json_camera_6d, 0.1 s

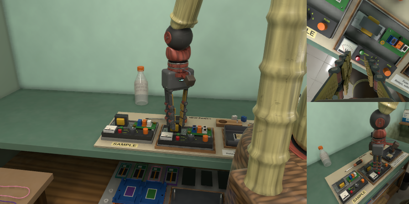R 78 64 891, 1 93 37, 92 -16 37, 28. Base. Camera 1375, -1 -93 -37
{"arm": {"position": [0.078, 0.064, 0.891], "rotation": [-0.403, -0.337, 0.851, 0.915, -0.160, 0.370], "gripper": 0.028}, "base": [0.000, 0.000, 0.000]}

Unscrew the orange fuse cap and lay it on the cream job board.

{"arm": {"position": [0.094, 0.059, 0.886], "rotation": [0.083, -0.370, 0.925, 0.997, 0.019, -0.081], "gripper": 0.025}, "base": [0.000, 0.000, 0.000]}
